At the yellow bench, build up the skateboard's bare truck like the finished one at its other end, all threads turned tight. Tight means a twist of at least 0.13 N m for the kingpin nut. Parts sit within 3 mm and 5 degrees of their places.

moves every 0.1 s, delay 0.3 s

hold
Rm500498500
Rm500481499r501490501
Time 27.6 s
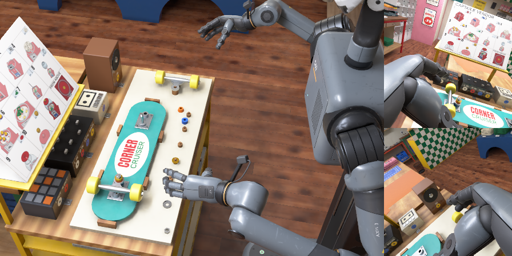C546 R518746595429554455456515588096t517487622i529606624m506607625r482607621e643748568 L498755450474555579596511524096t517513622i529394624m506393625r482393621e611752376

Rm500456486r504458495
Ri500499500m500445464r505437468
Rm500458457r504448448
Rm500481469r501476454
hold
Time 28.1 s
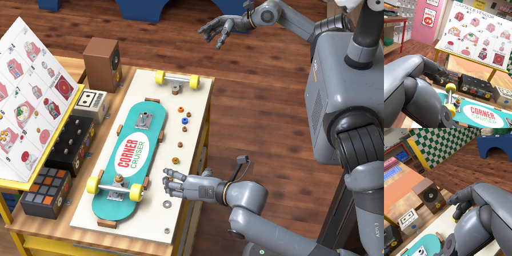C546 R518746595429554455456515588080t517487622i529606624m506563610r486564614e643748568 L498755450473555579596511524096t517513622i529394624m506393625r482393621e611752376

Rm500499494r500500493
Ri500499501m500500495r500501497
R498504493501499499500t500506502i499489502 L496504496500499499500
R495509482502498498500t500511502i498484500 L490510489499497497500
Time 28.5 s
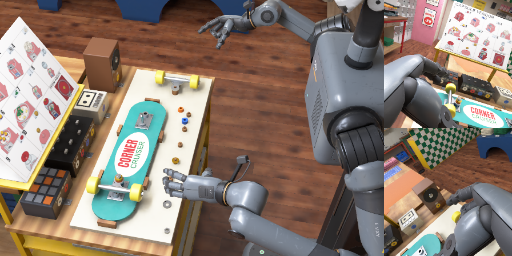C546 R518746595429554455456515588071t517487622i529605624m506544579r487540569e643748568 L498755450473555579596511524096t517513622i529394624m506393625r482393621e611752376

R491515470504498496500t500512501 L482516482499494495500
R487520461506497495500t500511499i499490492 L476521475499492494500
R485523456506496494500t500510494i499489486e491508498 L473525472498492494500
R486523455506496494500t500512487i499489486e487511497 L472526471498491493500
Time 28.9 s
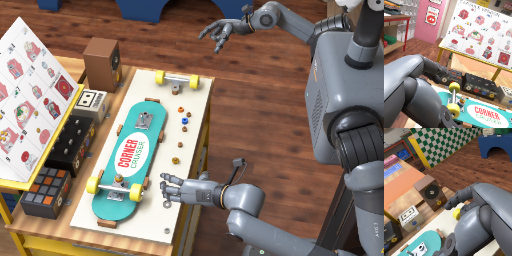C546 R517749590431557455454514588056t517495624i528591625m506544575r487541567e643749567 L496758447473556578596509527096t517513622i529394624m506393625r482393621e610752376

R486523455506496494500t500512486i499492492e485512498 L472526471498491493500
R487523456506496494500t500510489i500497497e482512499 L472525471498491493500
R486523456506495494500t500500499e479513498 L472526472498491493500
R486524456506495494500t500509499i499490497m500500498r500500498e476514496 L472526471498490493500
